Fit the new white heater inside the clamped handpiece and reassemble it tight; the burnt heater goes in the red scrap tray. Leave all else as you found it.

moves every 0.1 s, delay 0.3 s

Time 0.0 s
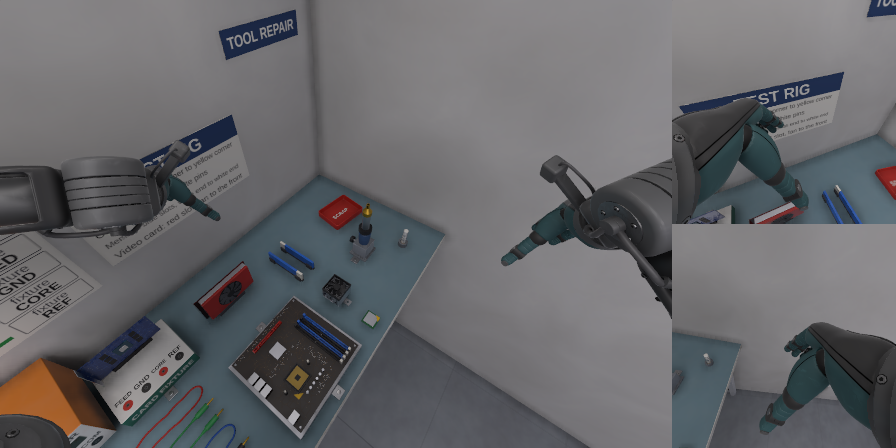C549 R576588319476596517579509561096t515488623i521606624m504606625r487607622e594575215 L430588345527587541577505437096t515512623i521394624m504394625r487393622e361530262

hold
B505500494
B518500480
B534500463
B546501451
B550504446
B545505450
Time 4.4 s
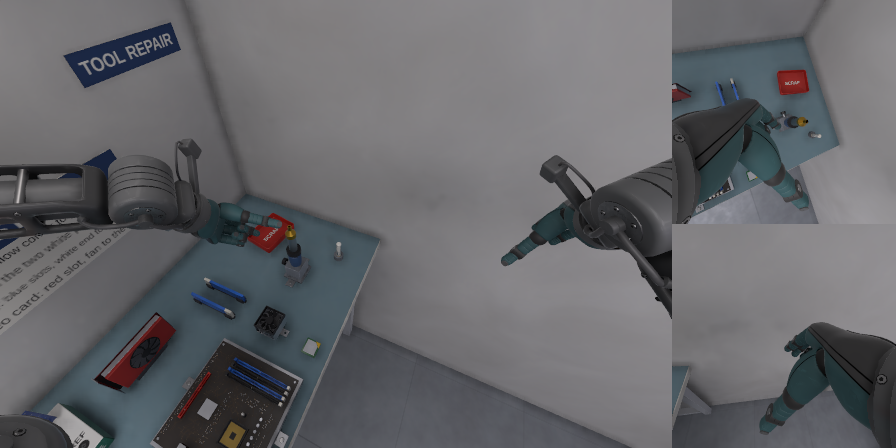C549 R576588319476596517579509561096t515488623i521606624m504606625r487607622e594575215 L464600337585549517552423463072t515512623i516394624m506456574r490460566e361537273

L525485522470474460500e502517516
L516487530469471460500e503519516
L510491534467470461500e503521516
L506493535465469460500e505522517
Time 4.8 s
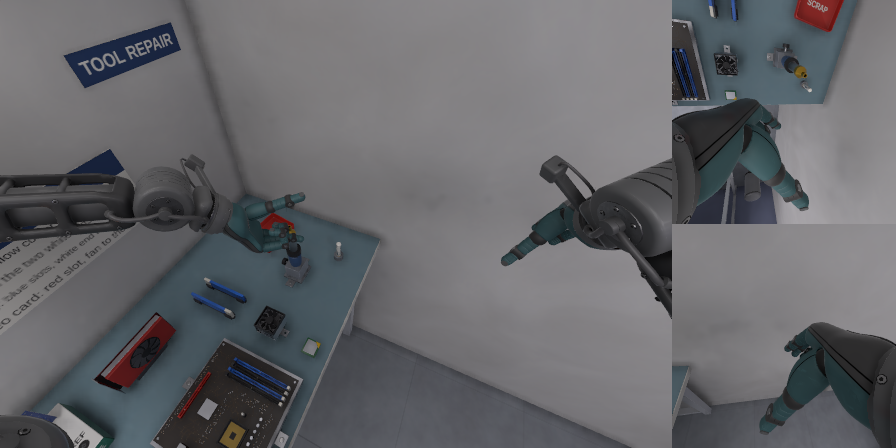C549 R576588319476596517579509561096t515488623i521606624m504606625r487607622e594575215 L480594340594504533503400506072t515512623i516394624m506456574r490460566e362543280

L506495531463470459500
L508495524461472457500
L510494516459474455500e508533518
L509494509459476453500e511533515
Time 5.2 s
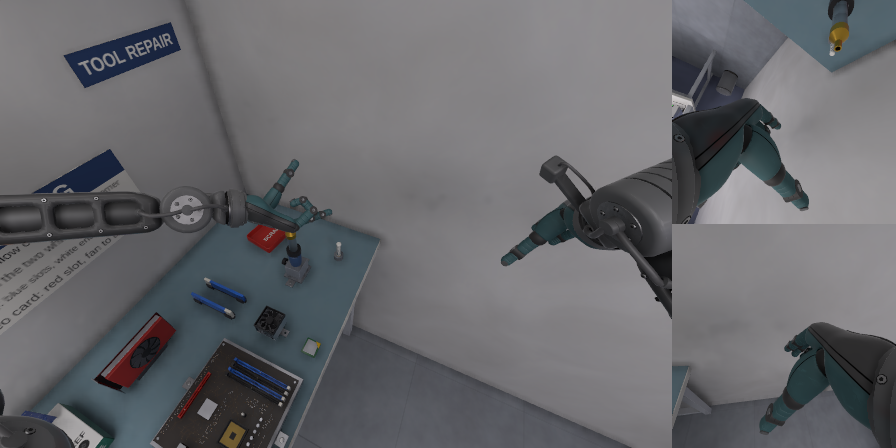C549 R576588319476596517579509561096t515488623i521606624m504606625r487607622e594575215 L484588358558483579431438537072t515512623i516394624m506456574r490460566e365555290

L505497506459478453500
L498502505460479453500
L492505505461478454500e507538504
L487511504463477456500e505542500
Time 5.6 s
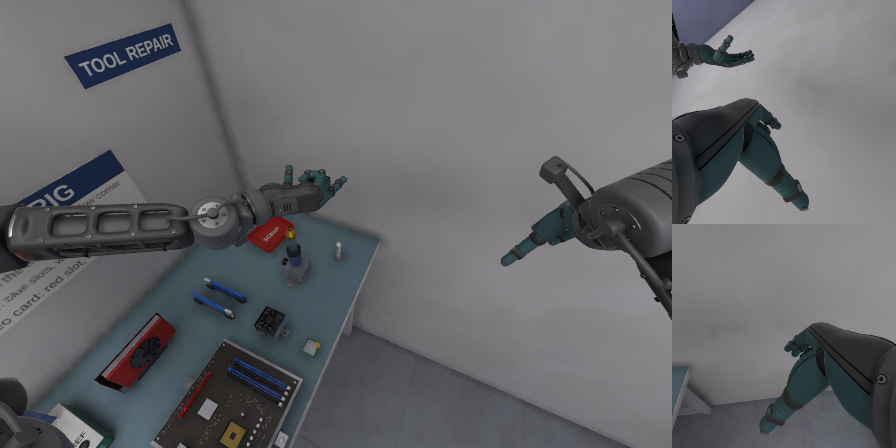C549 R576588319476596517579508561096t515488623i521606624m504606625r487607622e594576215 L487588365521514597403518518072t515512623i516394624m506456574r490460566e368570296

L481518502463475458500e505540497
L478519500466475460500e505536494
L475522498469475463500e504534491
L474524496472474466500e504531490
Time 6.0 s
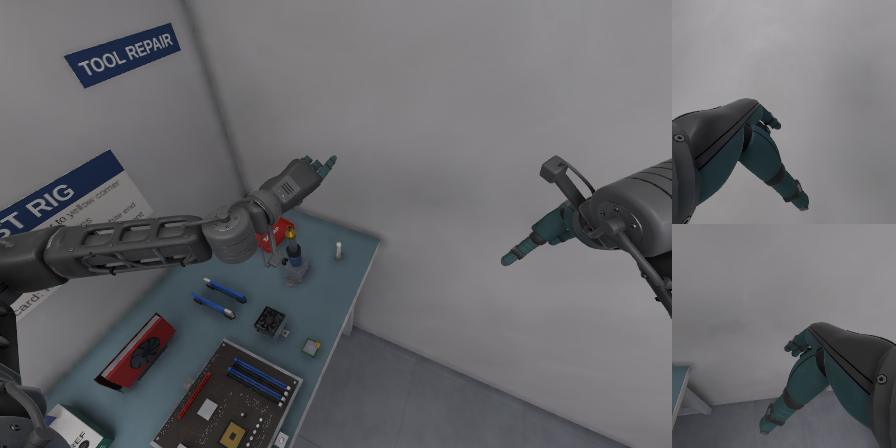C549 R576588319476596517579509561096t515488623i521606624m504606625r487607622e594575215 L483592366514552584432567470072t515512623i516394624m506456574r490460566e371582297

L473524494475474470500e502529488
L473523492477475474500e502526487
L474523491479476477500e501523487
L476522490482477480500e502519488
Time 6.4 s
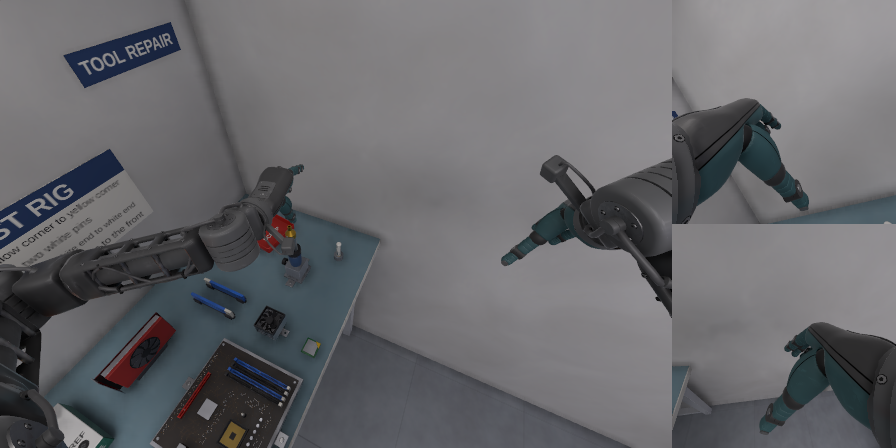C549 R576588319476596517579509561096t515488623i521606624m504606625r487607622e594575215 L472604364526578557500559419072t515512623i516394624m506456574r490460566e372599292

L478520489484479484500e500516489
L480517489486482487500e500514489
L482514490489484489500e500511490
L486512491491487492500e500508492
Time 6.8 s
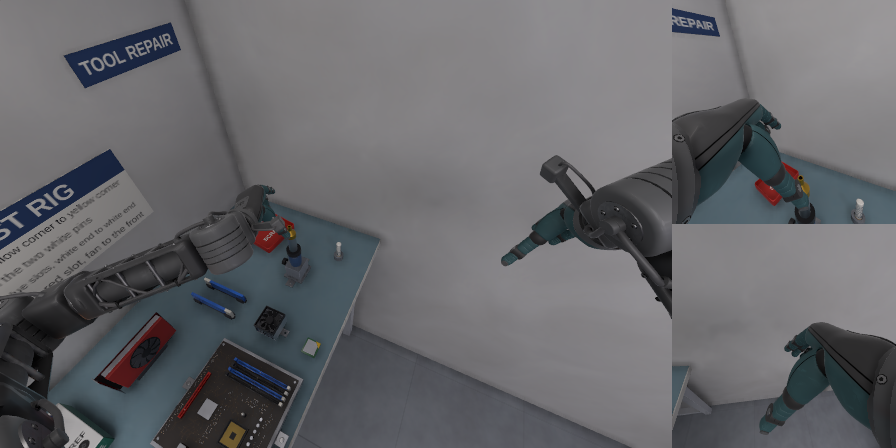C549 R576588319476596517579509561096t515488623i521606624m504606625r487607622e594575215 L463613360535583544540529413072t515512623i516394624m506456574r490460566e373606288

L489510493493490494500e500506494
L493505496496493496500
L496503498
L499501499499499500500
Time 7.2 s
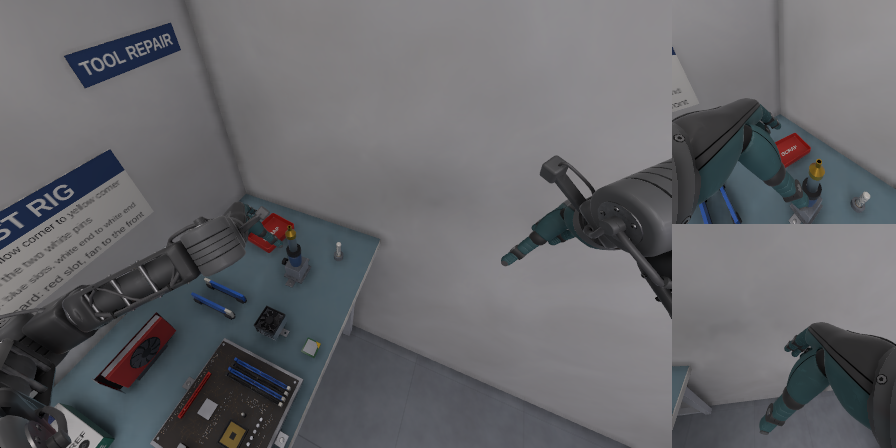C549 R576588319476596517579509561096t515488623i521606624m504606625r487607622e594575215 L455620355539584538563506423072t515512623i516394624m506456574r490460566e373612283

hold
hold
hold
hold
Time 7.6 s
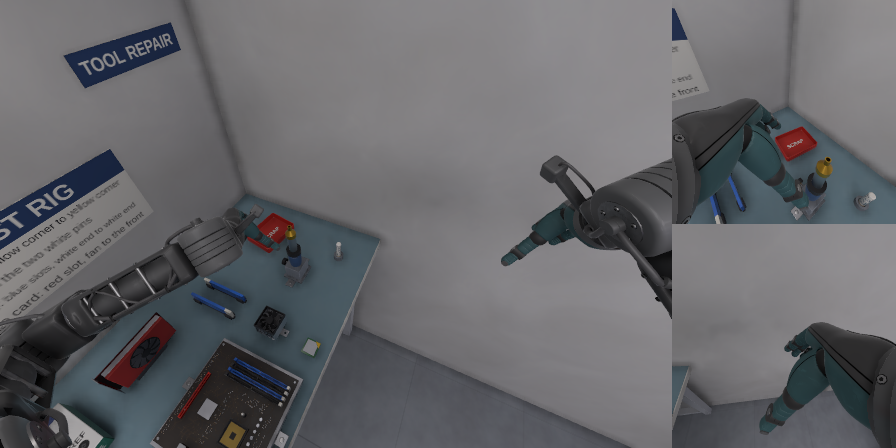C549 R576588319476596517579509561096t515488623i521606624m504606625r487607622e594575215 L453622353540584537568500427072t515512623i516394624m506456574r490460566e373613282

Le506510497
Le511520493
L500500500e513521492
Le508513495
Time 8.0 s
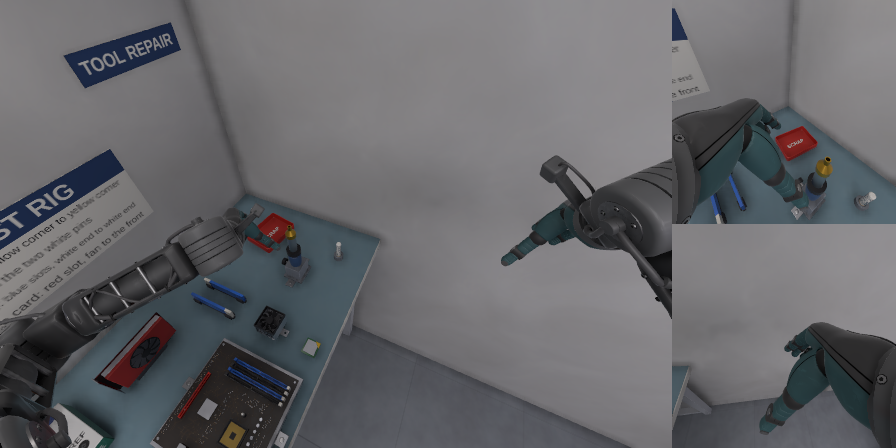C549 R576588319476596517579509561096t515488623i521606624m504606625r487607622e594575215 L453622353540584537568500427072t515512623i516394624m506456574r490460566e373613282

hold
hold
hold
hold
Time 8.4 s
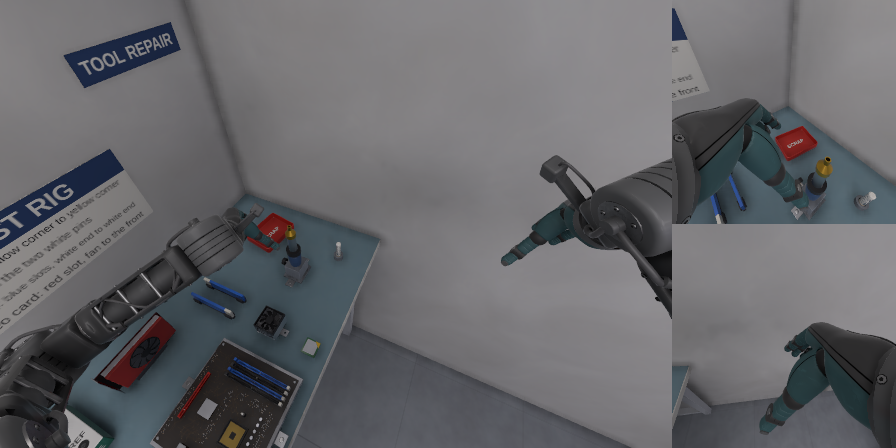C549 R576588319476596517579509561096t515488623i521606624m504606625r487607622e594575215 L453622353540584537568500427072t515512623i516394624m506456574r490460566e377620279

L500507497500510500500t500489501i500511501
L501516496499522501500
L501527508499534502500t500486501i500514501
L502534524499543501500t500488500i500513500e479486482
L507535529500545500500t500487500i500513500e482476502
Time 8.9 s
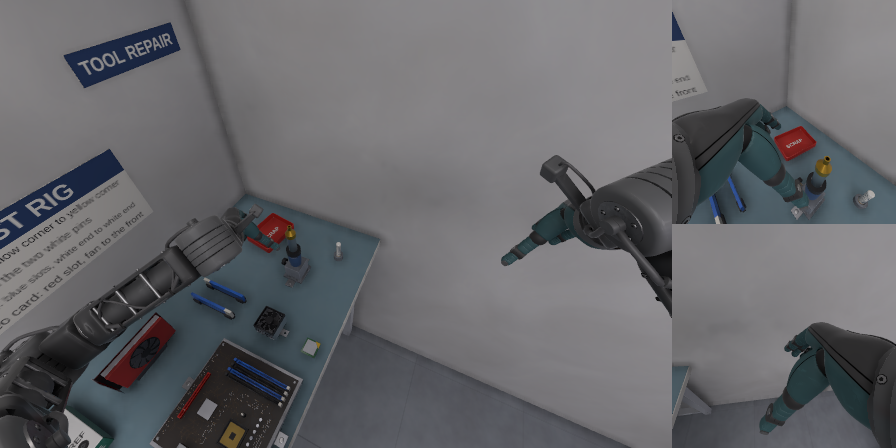C549 R576588319476596517579508561096t515488623i521606624m504606625r487607622e594575214 L454622353542584535564500423068t515510624i516397625m506456574r490460566e376620277

L513533526501544500500t500495500i500505500e489470522
L517529519501542501500t501477498i501522498m500500498r500500498e497468534
L516522513501537501500t500497500i500504500m501500500r500500499e504473535
L515517508500533500500t501478496i501521496m500500498r500500498
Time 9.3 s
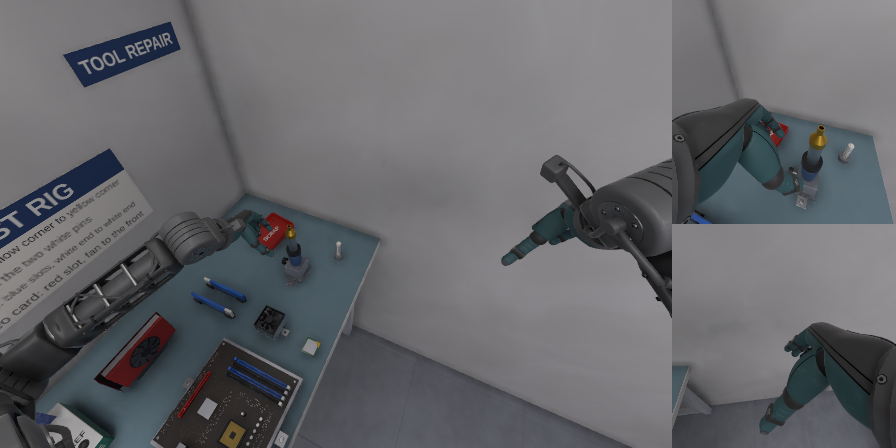C549 R576588319476596517579509561096t515488623i521606624m504606625r487607622e594575215 L456636359552585505511499401042t515493624i516416625m506456574r490460566e368615271

L515515505500532500500t499508501i499490501m500500501r500500501e519492532
L514511502501535501500e527504530
L514508499501538501500t499512501i499485501
L514505497501540500500t500505500i500495500
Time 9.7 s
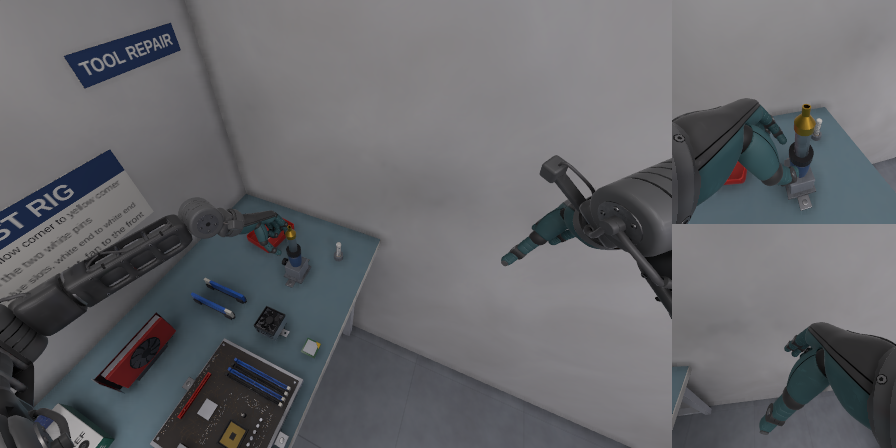C549 R576588319476596517579508561096t515488623i521606624m504606625r487607622e594575215 L462646364546586477457499410022t515480624i516429625m507456573r490460565e369604285

L511503497501543500500
L508501497501546501500
L506499499501549501500i500501500
L505499500501549500500
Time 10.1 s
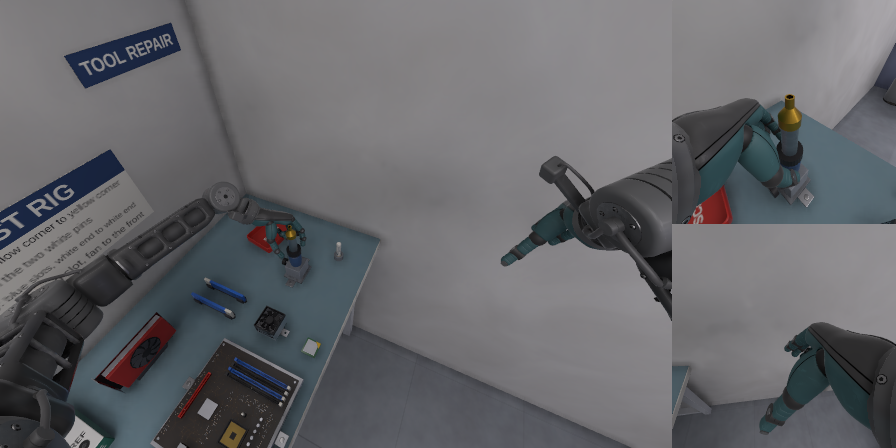C549 R576588319476596517579509561096t515488623i521606624m504606625r487607622e594575215 L467650363528586457416500445034t515487624i515419625m506456574r490460566e384609297

L504498500500541500500
L502499500500530501500
L499500500500516501500
hold
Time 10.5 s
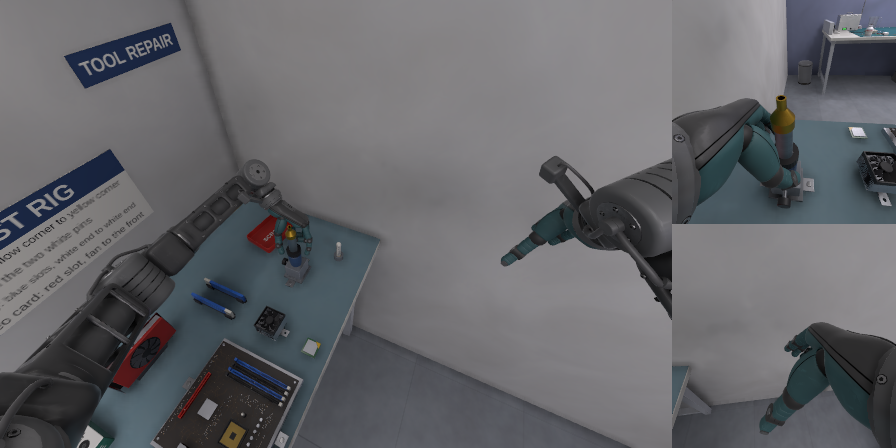C549 R576588319477596517579508561096t515488623i521606624m504606625r487607622e594575215 L469651362494587450401501512035t515487624i515419625m506456574r490460566e411608311

hold
hold
L500498501501500501500t500495500i500505500
L499497502
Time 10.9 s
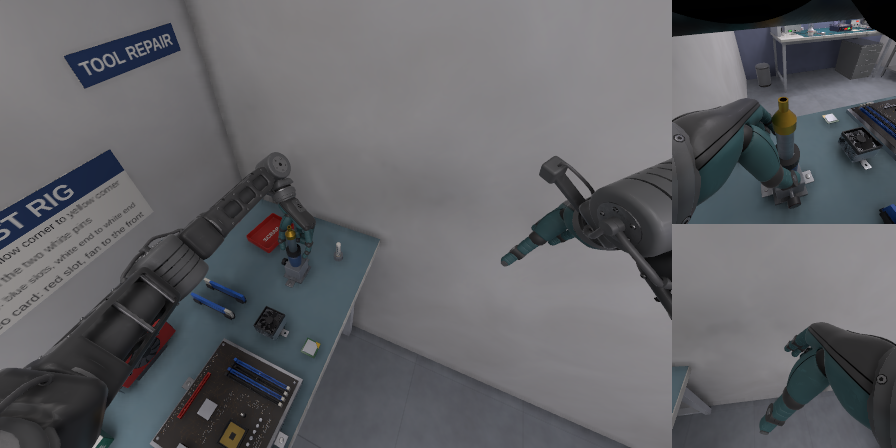C549 R576588319476596517579508561096t515488623i521606624m504606625r487607622e594575215 L469650362481586454408501540035t515487625i515419625m506456574r490460566e423603316

L498497502i500505500
Lt500496500i500505500
Lt500496500i500505500
Lt500496500i500502500
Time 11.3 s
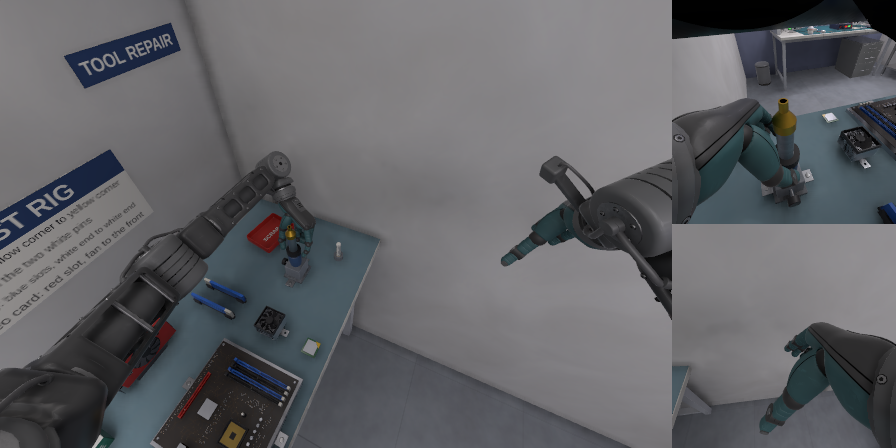C549 R576588319476596517579509561096t515488623i521606624m504606625r487607622e594575215 L469650362480587454408499540030t515484625i515423625m506456574r490460566e423603316

L500500501500498500500t500496500i500499500
L500500501500496500500t500495500i500499500
L499500500500491500500t500499500i500502500
L499501500500485500500t501493499i501509499m500500499r500500499
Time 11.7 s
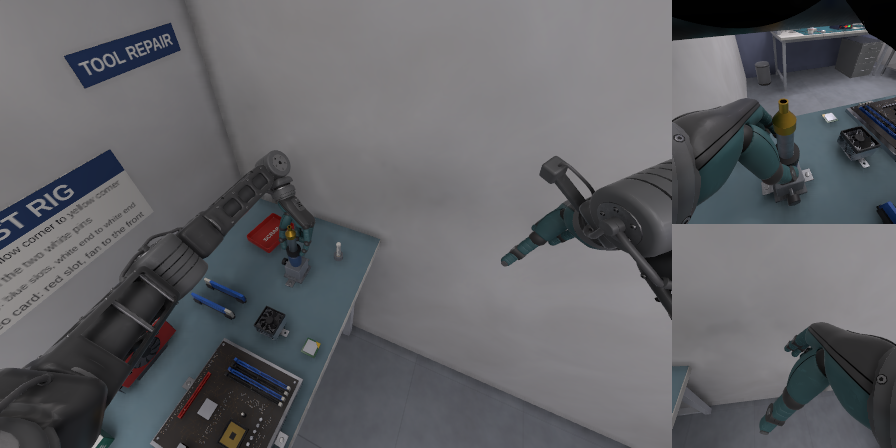C549 R576588319476596517579509561096t515488623i521606624m504606625r487607622e594575215 L468649362480587454408499540024t515480625i515426626m506456574r490460566e423603316

L498501500500479499500t501486497i501516497m500500497r500500497
L497500500500474499500t502481495i502519495
L496500499500465500500m500500497r500500497e446512476
L496500499500457500500t502480495i502519495m500500497r500500497e435507468
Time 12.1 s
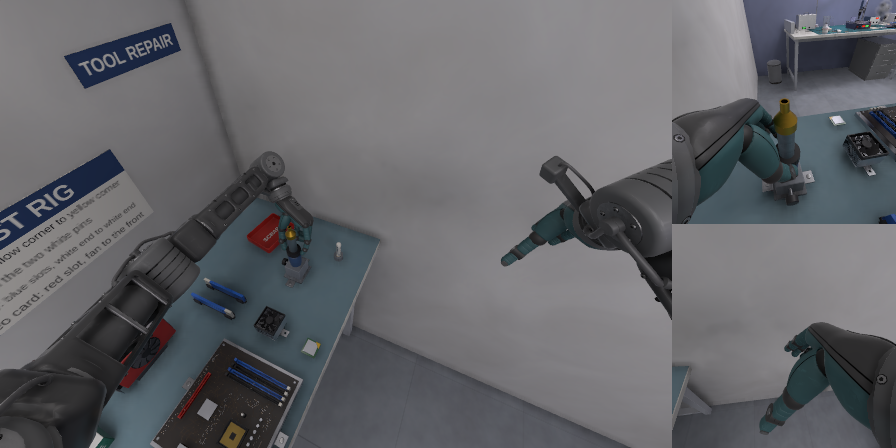C549 R576588319476596517579509561096t515488623i521606624m504606625r487607622e594575215 L468649362486587452404499527022t515478625i515427626m506456574r490460566e418605314

L495500498500454499500m500500497
L496500498500455499500m500500497r500500497
L497500498500458500500m500500497r500499497
L497500498501462500500
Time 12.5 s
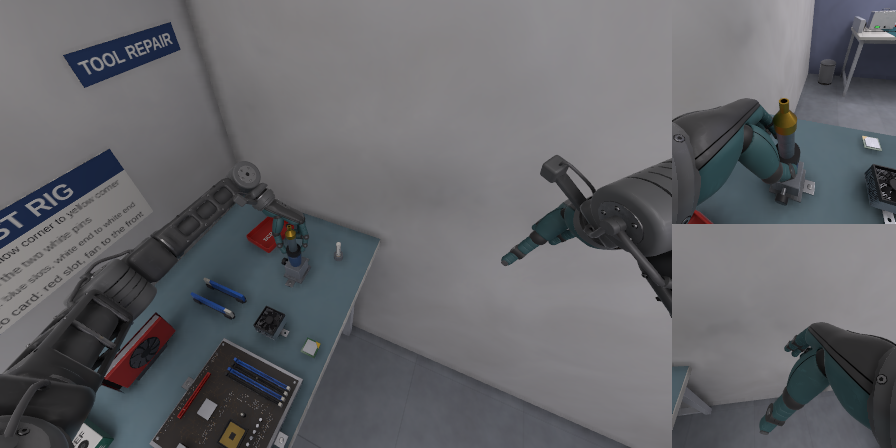C549 R576588319476596517579509561096t515488623i521606624m504606625r487607622e594575215 L468649363510587452403499477020t515477624i515428625m506456570r490460562e396609305

L498500497501465499500m500500497r500499497e469475482
L500500497500467499500e481494481
L500500497500467499500e493519477
L500500497500467499500m500499498r500499499e500532475
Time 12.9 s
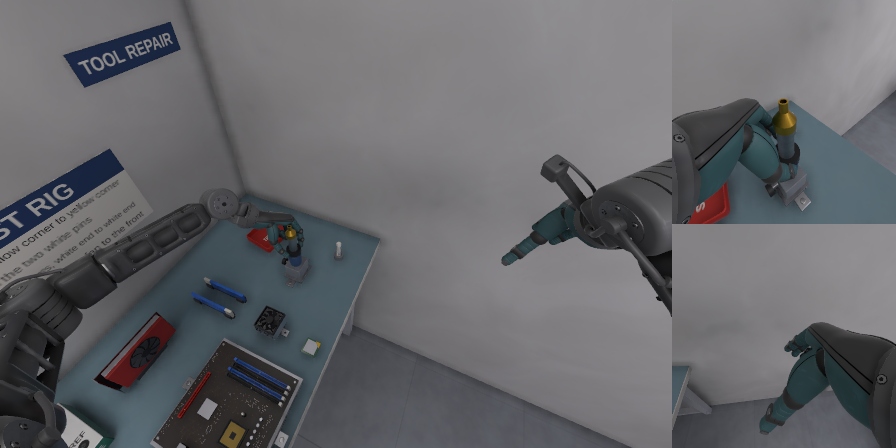C549 R576588319476596517579509561096t515488623i521606624m504606625r487607622e594575215 L468649362536587467434499425020t514477624i515428625m506456566r490459559e374602293

L499500498500465499500
L499500498500461500500
L500499498500456500500
L500499498500452500500
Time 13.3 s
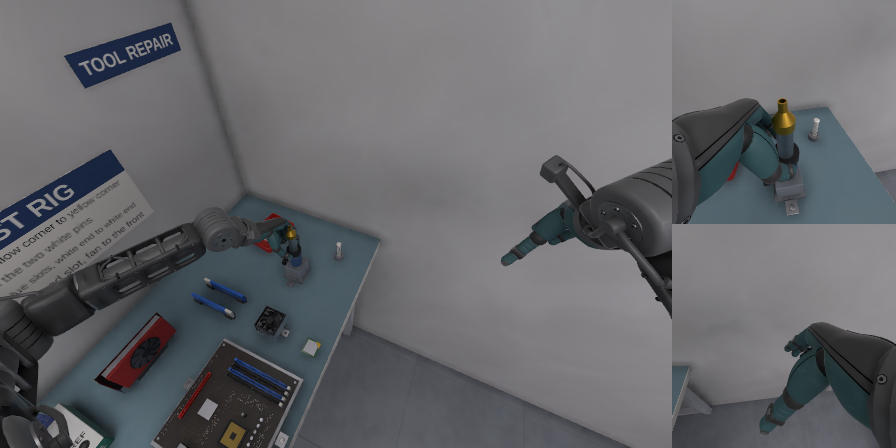C549 R576588319476596517579509561096t515488623i521606624m504606625r487607622e594575215 L468649362548587488476500403019t513476624i514428625m506456564r490458556e370606284

L500499499501450500500
L501499499501449500500
L502499499500452500500t502487497i502512497e565528512
L502498500500460500500t500496500i500502500
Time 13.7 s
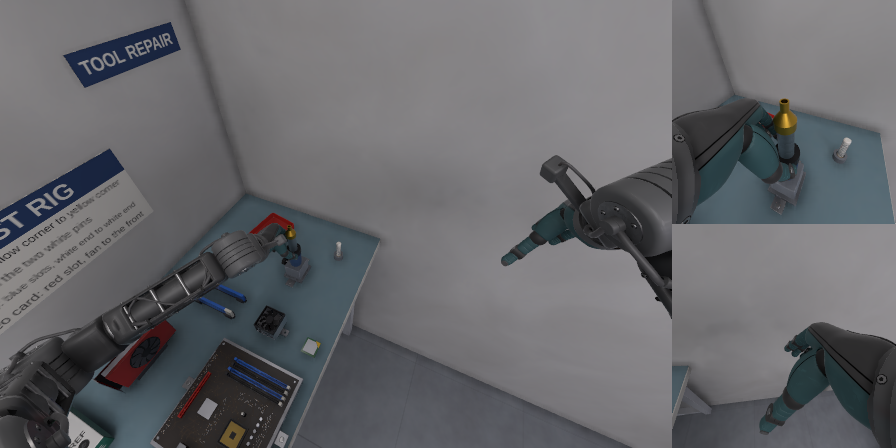C549 R576588319476596517579509561096t515488623i521606624m504606625r487607622e594575215 L468650361545587522545500411020t515477624i515429625m506455563r490457556e387630277

L501498500500471501500t500501500i500497500
L500499501500485501500t501502500i500495500
L500500501t502505499i500492500m500500501r500500501
Lt502505499i500494500m500501505r500501505
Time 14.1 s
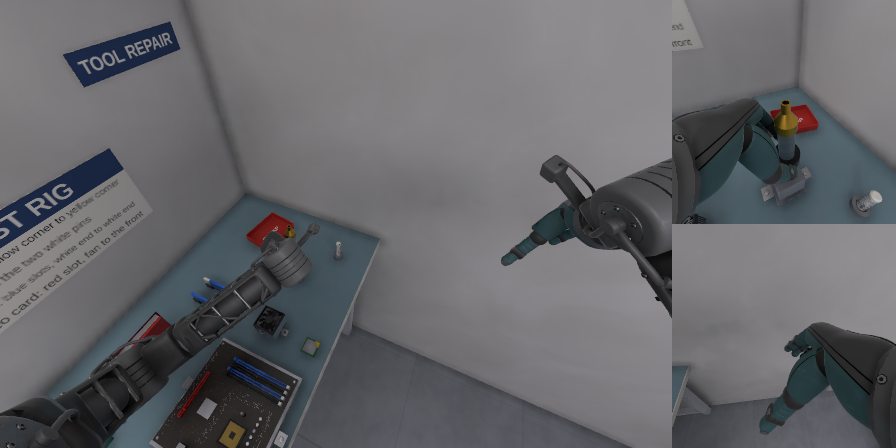C549 R576588319477596517579508561096t515488623i521606624m504606625r487607622e594575215 L468649361525586544587500450022t513479625i515430625m506455563r490457556e406638279

L500501500499500500500i500497500m500502507
L501501500499504500500t501502500i500498500m500502508r500501505
L501501499499516500500i500499500m500500506r500501505
L499502500499531500500m500499504r500501505e456489492
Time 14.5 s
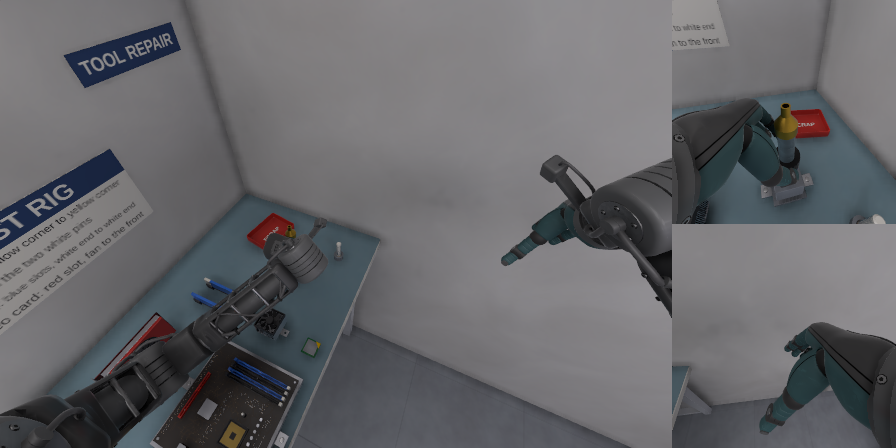C549 R576588319476596517579509561096t515488623i521606624m504606625r487607622e594575215 L468649361518586547593501463031t515485624i515422625m506456566r490458559e412639281

L496502502499546500500
L496500503499555500500t500499500e427464491
L498499503500556500500m500500501e434455497
L500499503500553499500
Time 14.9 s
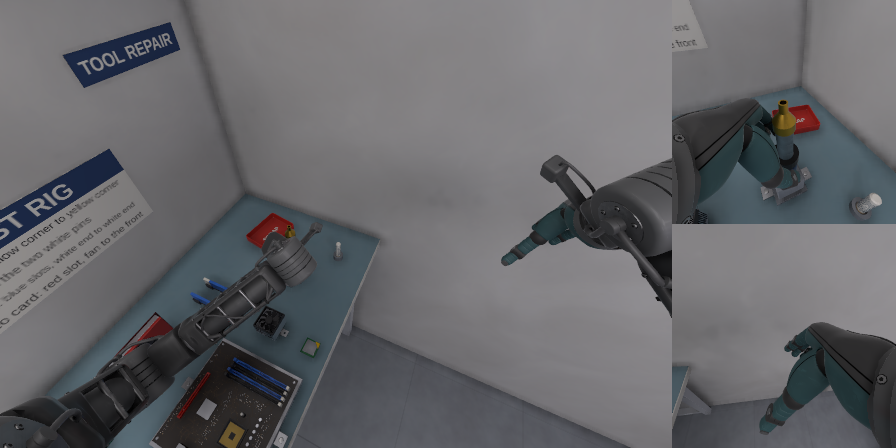C549 R576588319476596517579509561096t515488623i521606624m504606625r487607622e594575215 L468650361532587537576500435033t515486624i515421625m506457573r490460565e395635278

L501499503500546499500
L501498503500539498500
L501499503500535499500
L500500504500534499500e496467523
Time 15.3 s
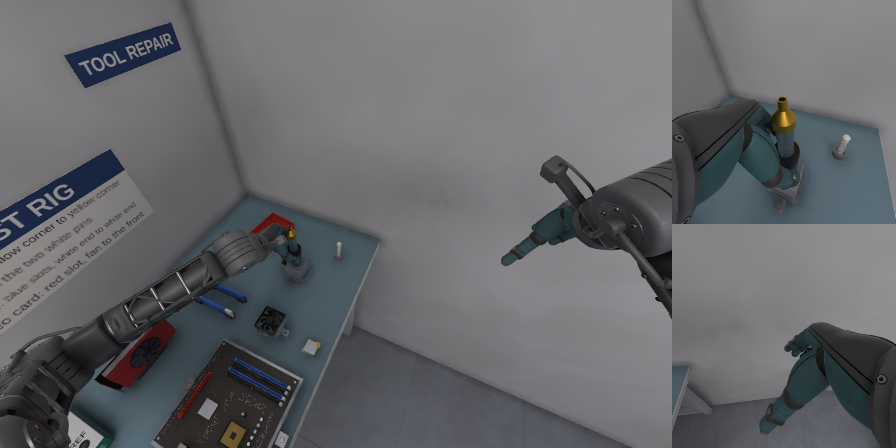C549 R576588319476596517579509561096t515488623i521606624m504606625r487607622e594575215 L468650361548587507516499401032t515486624i515421625m506456574r490460566e376620278

L500499505500533499500e507486520
L500499505500533499500e517506517
L502499503500534499500t500498500i500502500
L502500502500537500500t500495500i500505500
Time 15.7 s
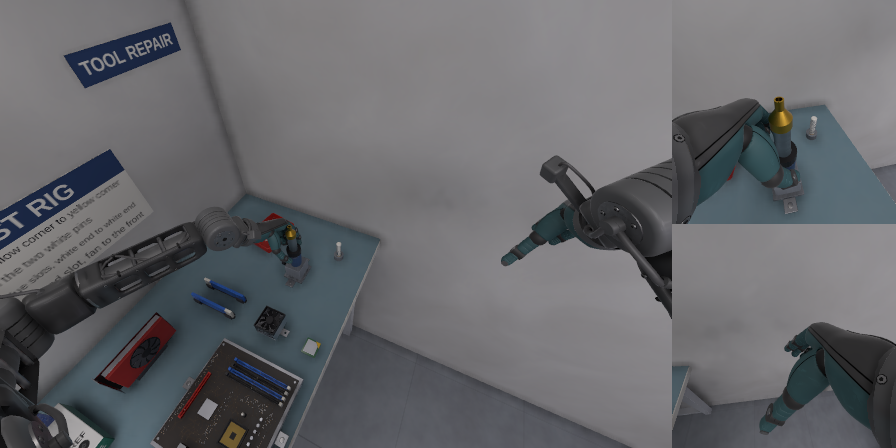C549 R576588319476596517579509561096t515488623i521606624m504606625r487607622e594575215 L468650361546587481463499407032t515486624i515421625m506456574r490460566e370603287

L503500502500541500500
L503500503500544500500t499496500i500505500e559515532
L504499503501547500500t500496500i500505500e574514533
L505500501500549500500i500505500e578500534
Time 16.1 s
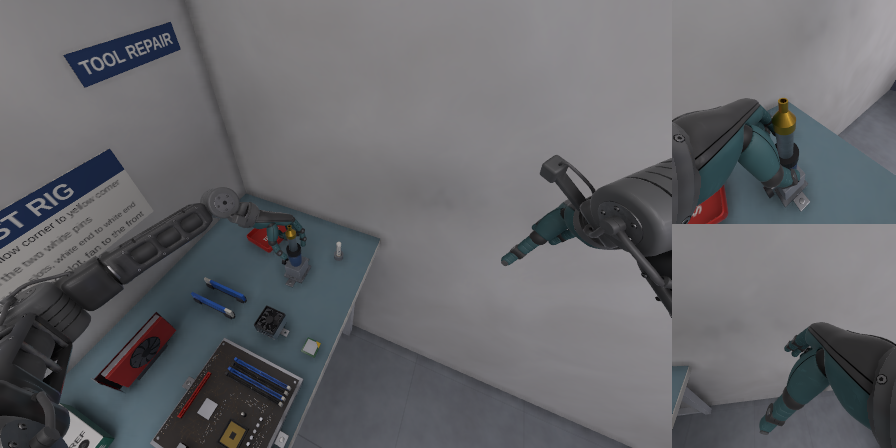C549 R576588319476596517579509561096t515488623i521606624m504606625r487607622e594575215 L468649362531586460422499437030t515484624i515423625m506456574r490460566e380608295

L505500499500546500500t500496500i501500500e569484532
L502499500500539501500t500498500i501502500
L500499500501518501500t500493499i501507499m500500498r500500498
L499500501501490501500t500489498i501513498m500500497r500500497
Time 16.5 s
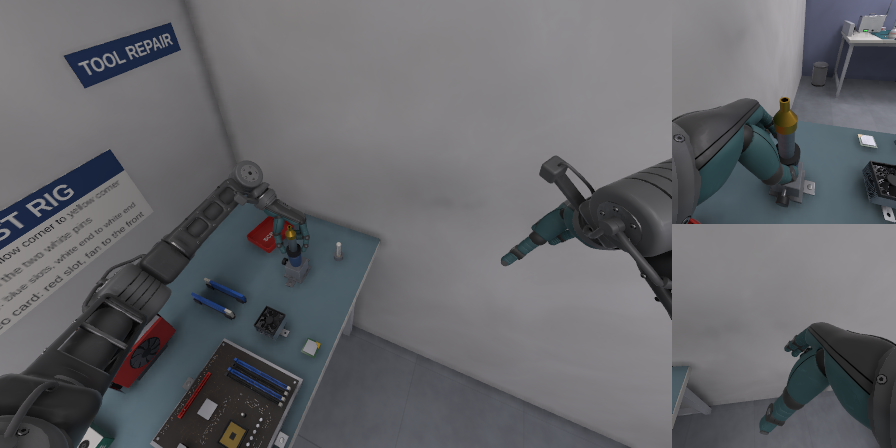C549 R576588319477596517579508561096t515488623i521606624m504606625r487607622e594575215 L469650362501586449400501500023t515480624i515427625m506456574r490460566e409612309

L495502500500469501500t501487497i501512497m500500497
L494501500500457501500t501485497i501513497m500500497r500500497
L495501499500452501500m500500497r500500497e442528461
L495501498500451501500m500500497
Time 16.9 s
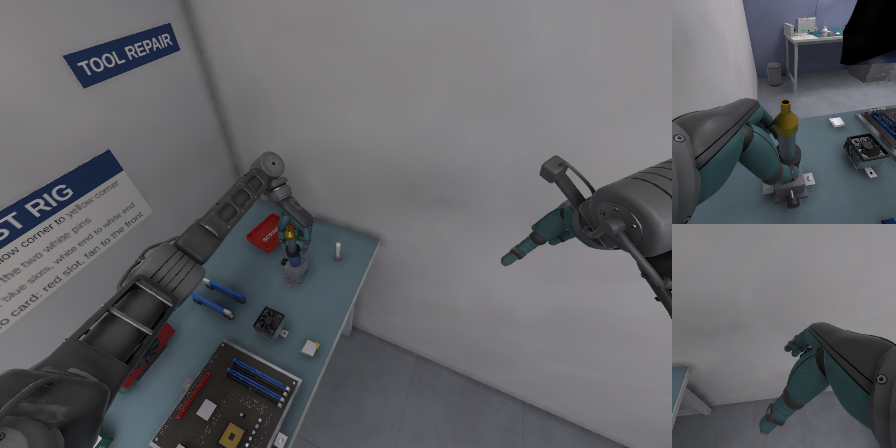C549 R576588319476596517579508561096t515488623i521606624m504606625r487607622e594575215 L469649362488586451403501526022t515480624i516429625m506456572r490459564e419608313

L496500497500451500500m500500497r500500497e454523452
L496500496500451500500e466525449
L497501496500450500500t503487497m500500497r500499497e475523450
L498501495500449500500e483520454
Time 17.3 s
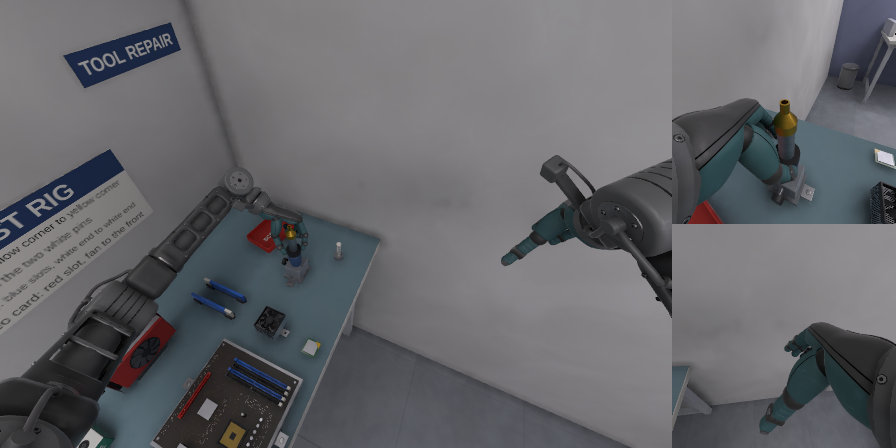C549 R576588319476596517579509561096t515488623i521606624m504606625r487607622e594575215 L468649362523586455412499453021t514479624i515429625m506456568r490459560e392621293

L498501495501451500500t504487498m500500497r500499498e496522459
L499500495501452500500e512527465
L500500495500452500500e528530471
L501500495500452500500m500499499r500499499
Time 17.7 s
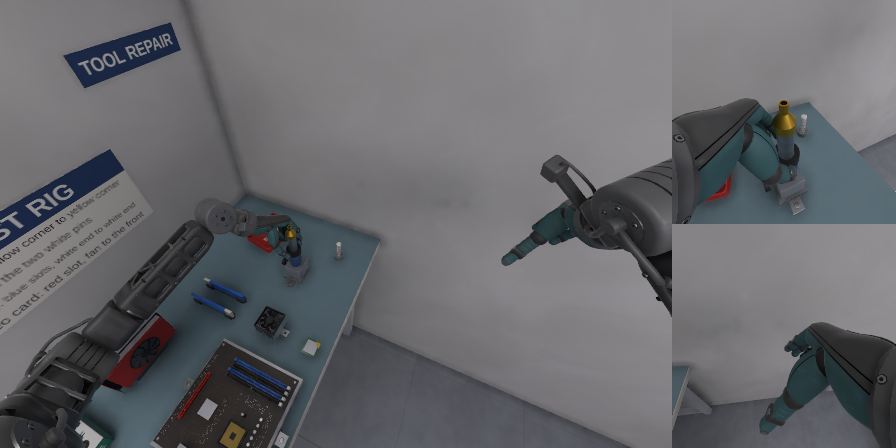C549 R576588319476596517579509561096t515488623i521606624m504606625r487607622e594575215 L468649362546587481465498406021t514478624i515428625m506456565r490459557e385630274

L501500496500450500500
L502500496500446500500
L503500496500445501500e567517504
L504499496501452501500e560508510
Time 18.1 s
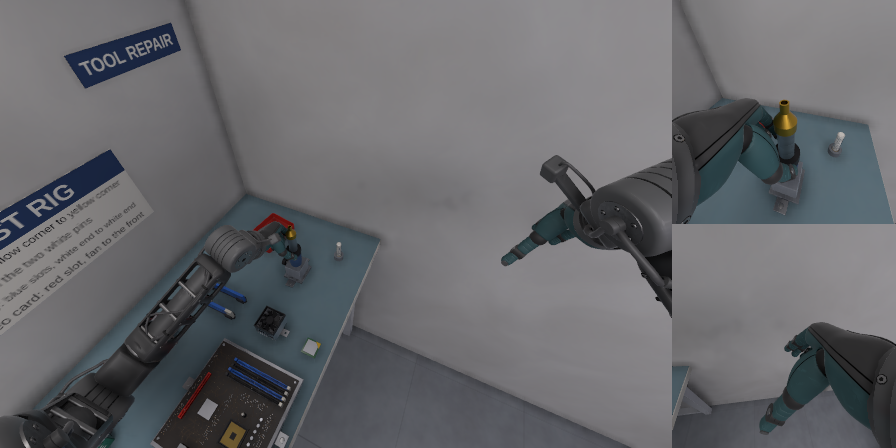C549 R576588319476596517579509561096t515488623i521606624m504606625r487607622e594575215 L468650361548587511525499403021t515478624i515428625m506456563r490458556e395640266

L503499497501465501500t501490498i501510498e545502510
L501500499500492501500t500497500i500503500
L498500501500519500500t500501500i500499500
L496501503500540500500t500504500i500498500e448495491
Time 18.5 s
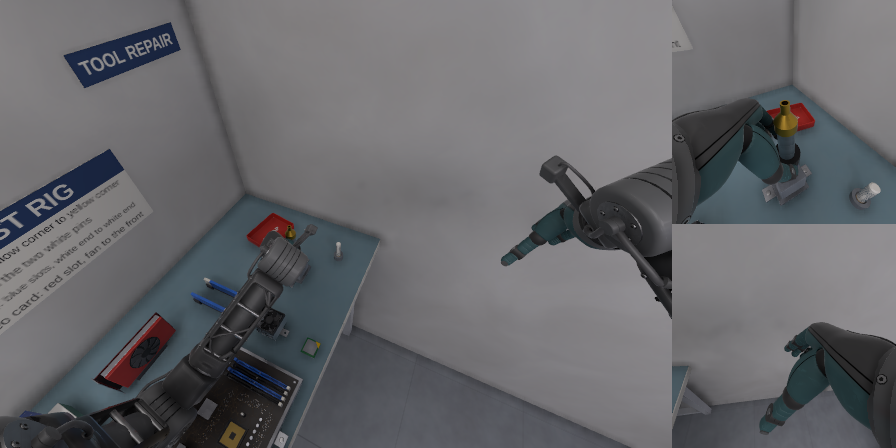C549 R576588319476596517579508561096t515488623i521606624m504606625r487607622e594575215 L468649361528587541584499446021t515478624i515429625m506455563r490457556e420647266

L496500504500552500500t500506500i500496500e434487495
L497499504500554500500t500508500i500493500m500501505r500502504e435479501
L499498504500551500500t500505500i500495500m500502507r500503506e443473509
L500499504500549499500t500502500m500502508r500503507e451469518
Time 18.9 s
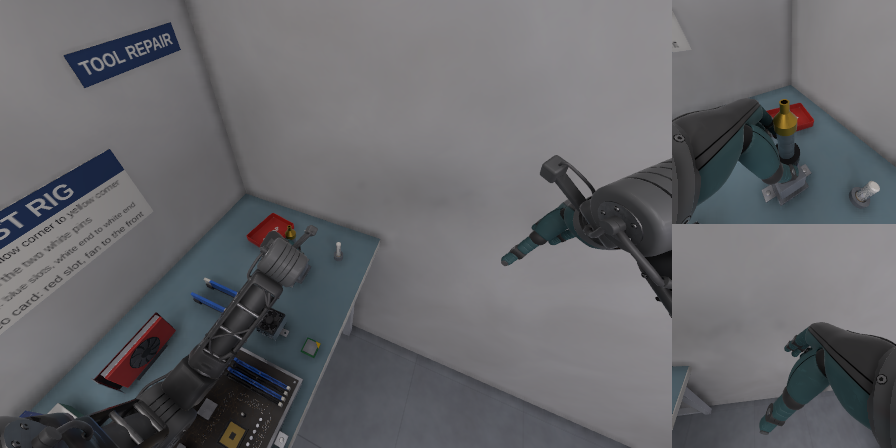C549 R576588319476596517579509561096t515488623i521606624m504606625r487607622e594575215 L469650361534587535573499431024t515480625i515427626m506455563r490457556e414646265

L500499504500548499500m500500506r500501506e461467525
L499499505500547499500m500499504e474467531
L500499506500547499500r500499503e490471537
L501500506500549499500e508477542
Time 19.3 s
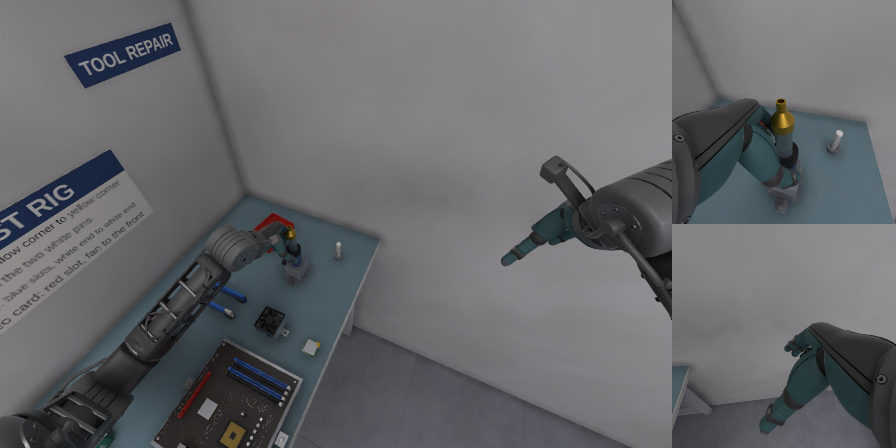C549 R576588319476596517579509561096t515488623i521606624m504606625r487607622e594575215 L469650361549587501505498400032t515486625i515421626m506457570r490460561e390636269

L503500505500550499500t500495500i500505500m500500501e520479546
L504499504500549499500e529477549
L502499503500548499500t500495500i500506500e539479547
L502499502500548499500t500495500i500506500
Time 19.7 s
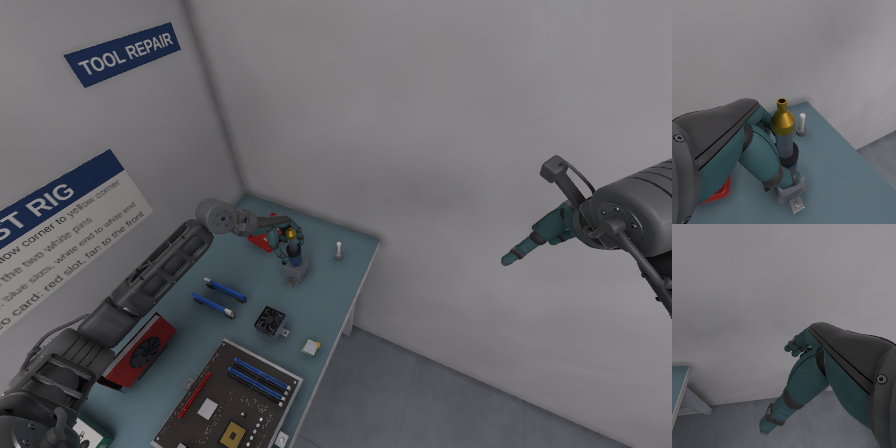C549 R576588319476596517579509561096t515488623i521606624m504606625r487607622e594575215 L468650362536587465432499427033t515486625i515421626m506456573r490460566e388621289

L504500501500548500500t500496500i500506500
L505499501500545500500t500496500i500501500
L503498501500540500500t499499499i500503499
L501498500501523500500t500494499i501507499m500500499r500500499
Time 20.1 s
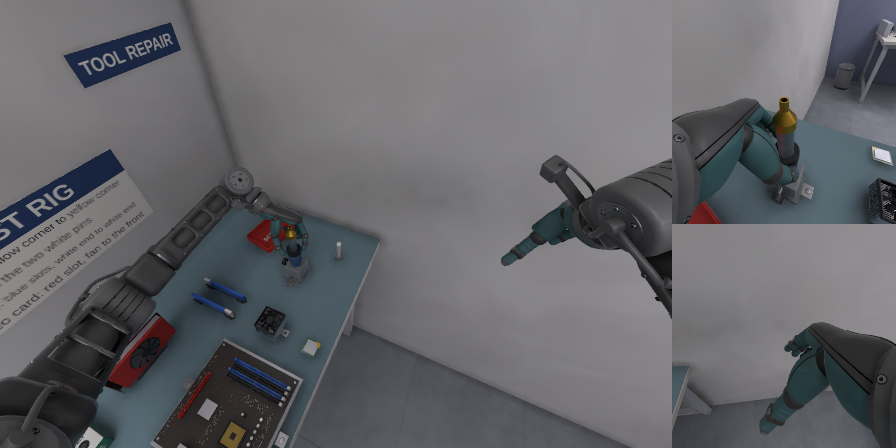C549 R576588319476596517579508561096t515488623i521606624m504606625r487607622e594575215 L468649362506586449401500489023t515480625i515427626m506457574r490460566e408612308

L499500500501495500500t500490498i501513498m500500497r500500497
L496502500500472501500i501510498
L495501499500459501500t501491498i501507498m500500497r500500497e448528471
L495501499500453501500t501491499i501510498m500500497r500500497e442528462
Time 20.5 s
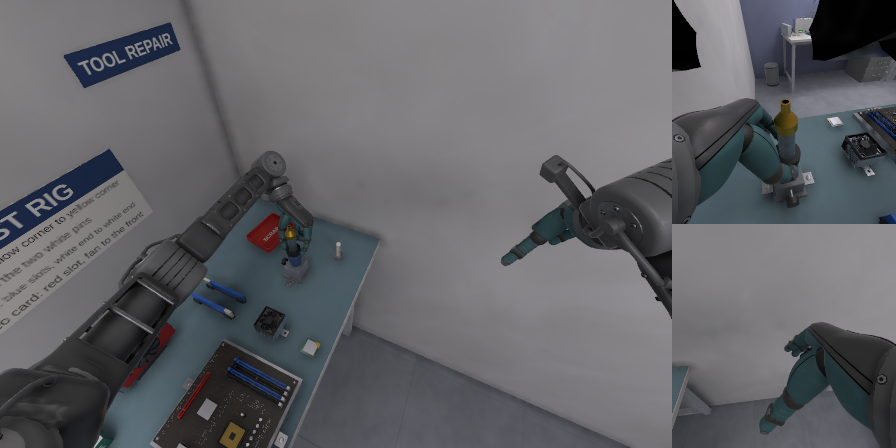C549 R576588319477596517579508561096t515488623i521606624m504606625r487607622e594575215 L469649362484586452405501532022t515479624i515429626m507457574r490460566e420607314

L495501498500451500500t502490498i501511498m500500497
L496500497500451499500t502488498i501512498m500500497r500500497e449520453
L497500496500450499500t502487497i501513497m500500497r500499497e467528448
L497500495500449500500m500500497e479530447
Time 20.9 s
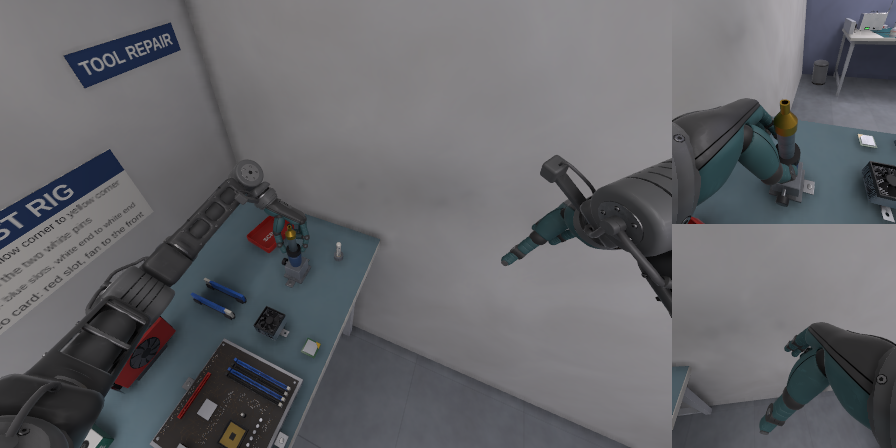C549 R576588319476596517579509561096t515488623i521606624m504606625r487607622e594575215 L468649362512586451404499473021t514478624i515429625m507457570r490460562e397617300

L498500495500449500500t503487498m500500497r500499497e485525451
L498500495501450500500t504488498i502514497m500500497r500499498e495523457
L499500495501451500500e511527462
L500500495501451499500e527530469
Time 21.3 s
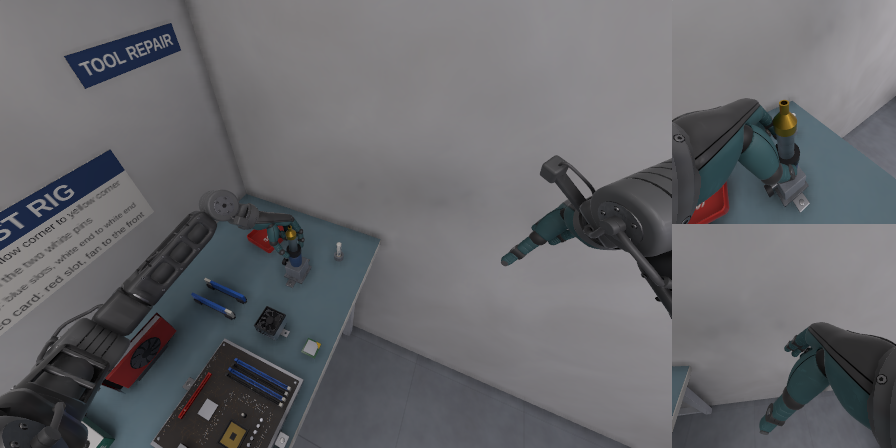C549 R576588319476596517579509561096t515488623i521606624m504606625r487607622e594575215 L468649362541587472446498416020t514477624i515428625m507456566r490459558e386628279

L501500495500450499500t502488498m500498499r500499499e539530476
L501500496500450500500
L502499496500448500500
L503499496501446500500
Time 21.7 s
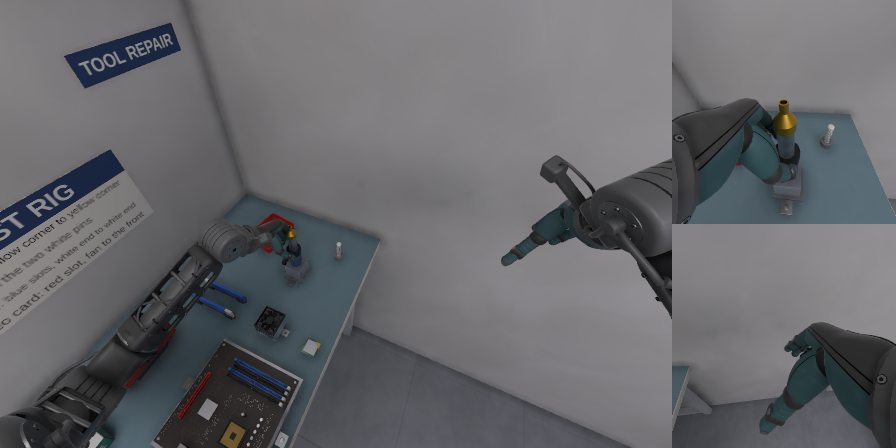C549 R576588319476596517579509561096t515488623i521606624m504606625r487607622e594575215 L468649361549587501505499400020t515478624i515428625m507456563r490458557e391637268

L504499497501451500500e560509508
L504499497500460500500e543500516
L502499498500476501500
L501499499500490501500
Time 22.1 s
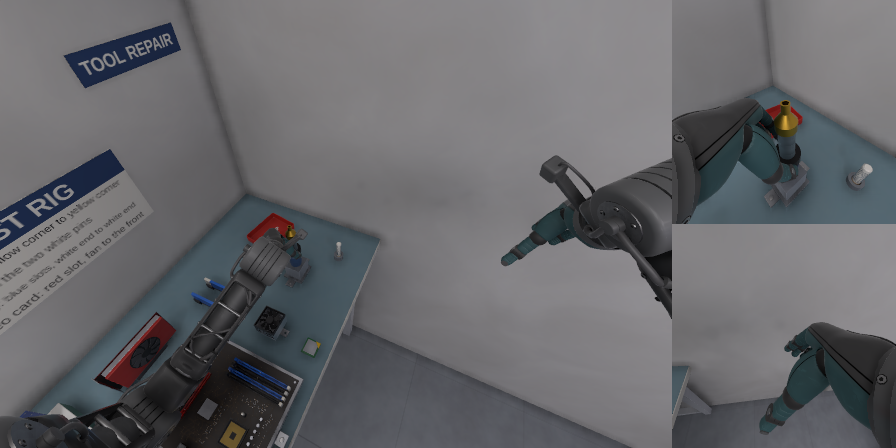C549 R576588319476596517579509561096t515488623i521606624m504606625r487607622e594575215 L468649361535587535572499430022t515478624i515429625m507455563r490457556e415647264

hold
hold
L499500501500514500500t502489498i501511498
L498500502500529500500t501495499i501505499
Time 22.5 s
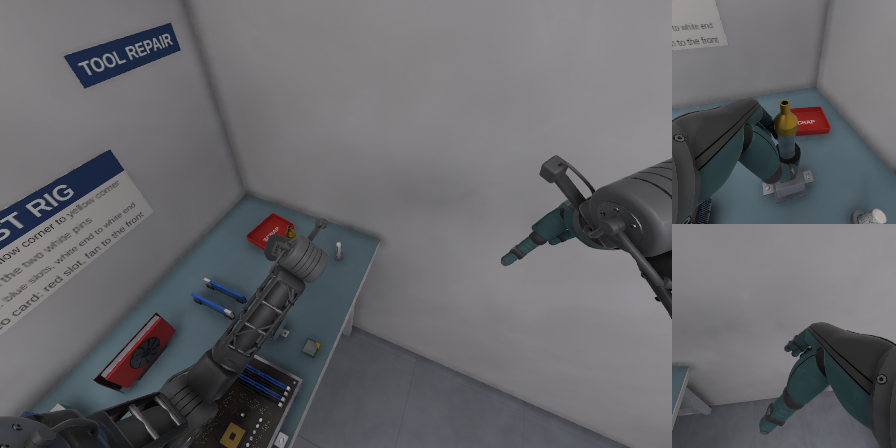C549 R576588319476596517579509561096t515488623i521606624m504606625r487607622e594575215 L469649361519587546593500462021t515478624i515429625m507455563r490457556e427647268

L496500503500543499500t500501500i501500500e443495491
L497500504500551499500t499503500i500498500e432486495
L498499504500553500500t499505500i500496500
L499499504500551500500t499508500i500493500m500501504r500502504
